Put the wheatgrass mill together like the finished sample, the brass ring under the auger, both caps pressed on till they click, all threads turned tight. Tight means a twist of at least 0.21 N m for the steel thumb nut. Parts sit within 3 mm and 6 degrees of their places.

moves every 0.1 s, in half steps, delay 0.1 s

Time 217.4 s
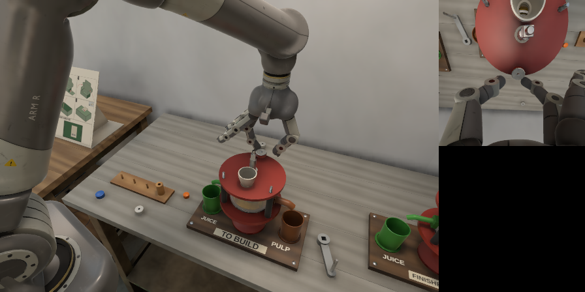C537 R527609391499600500409500542026t500474676i530622659m500524678r470623658e452504338

R489500486501468501500m500503500
R491502480503466503500
R490500482501466504500
R491500480500466503500
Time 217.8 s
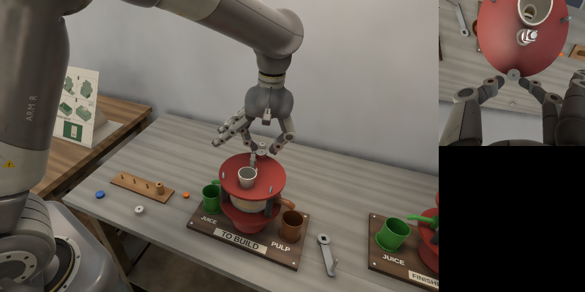C537 R525609389498600500403498523030t500472676i530622659m500525678r470623658e451503335

R494502486500474503500
R497500494501488501500
hold
R500500500
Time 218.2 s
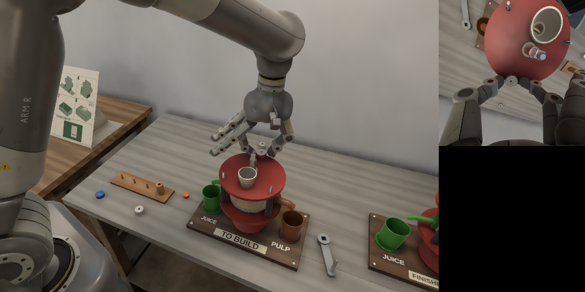C537 R523610386496600501400496504030t500472676i530622659m500526678r470623658e451503333

hold
Rt500505500i500503498m500496500r500502498
hold
Rt500505500m500495500
Rt500501500m500499500r500502498
